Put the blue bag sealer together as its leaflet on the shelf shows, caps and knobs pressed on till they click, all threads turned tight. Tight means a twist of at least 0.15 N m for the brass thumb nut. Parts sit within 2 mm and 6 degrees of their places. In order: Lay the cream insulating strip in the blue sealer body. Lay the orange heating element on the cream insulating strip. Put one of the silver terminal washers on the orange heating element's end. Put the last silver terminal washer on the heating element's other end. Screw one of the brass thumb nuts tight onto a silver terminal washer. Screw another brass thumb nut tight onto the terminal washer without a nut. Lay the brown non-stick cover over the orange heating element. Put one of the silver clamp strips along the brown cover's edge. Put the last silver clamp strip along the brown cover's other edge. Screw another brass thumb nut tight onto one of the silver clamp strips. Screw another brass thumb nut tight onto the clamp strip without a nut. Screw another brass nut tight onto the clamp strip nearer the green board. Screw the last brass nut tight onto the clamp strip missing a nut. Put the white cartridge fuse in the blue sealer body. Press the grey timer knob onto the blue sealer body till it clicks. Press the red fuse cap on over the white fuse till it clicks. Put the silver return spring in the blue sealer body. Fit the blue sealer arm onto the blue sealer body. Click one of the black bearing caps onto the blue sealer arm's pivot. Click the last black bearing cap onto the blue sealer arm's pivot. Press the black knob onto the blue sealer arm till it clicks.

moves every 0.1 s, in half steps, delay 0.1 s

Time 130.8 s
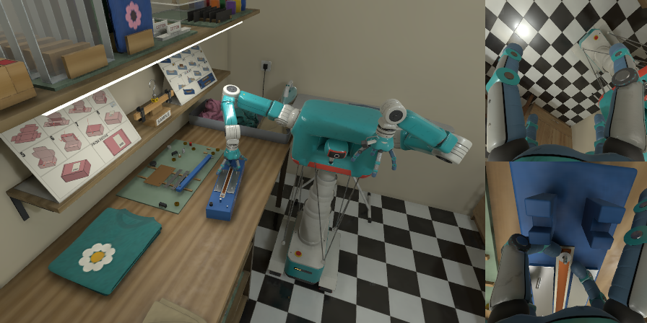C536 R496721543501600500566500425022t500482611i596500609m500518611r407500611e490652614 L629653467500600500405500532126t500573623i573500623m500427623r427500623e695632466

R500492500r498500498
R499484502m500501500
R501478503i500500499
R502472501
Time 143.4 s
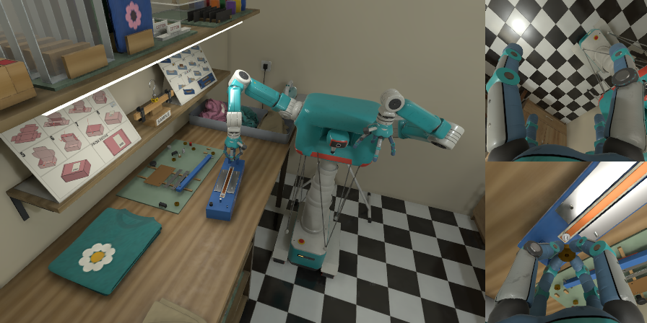C536 R497704542500600500401500514016t500487623i515500623m500516623r485500623e501631612 L639654492500600500405500530126t500573623i573500623m500427623r427500623e705633492

hold
hold
hold
R499510506 B500500500
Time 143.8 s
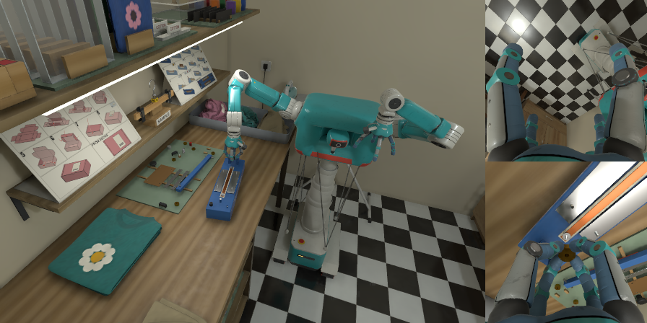C536 R497703542500600500401500514016t500487623i515500623m500516623r485500623e501631612 L639653492500600500405500531126t500573623i573500623m500427623r427500623e705632492

R496526507
R494534506
R497532505
R500524504m499483491
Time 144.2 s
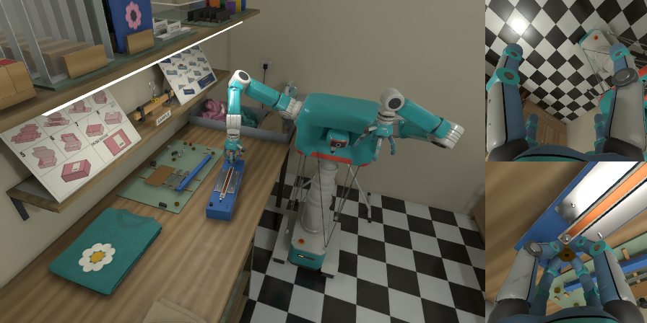C536 R496709543500600500401500514016t500487623i515500623m500516623r485500623e501632612 L639653492500600500405500531126t500573623i573500623m500427623r427500623e705632492

R499516502m499483491
R499508502t500512494m499483491
Rm499483491
Rm499483491
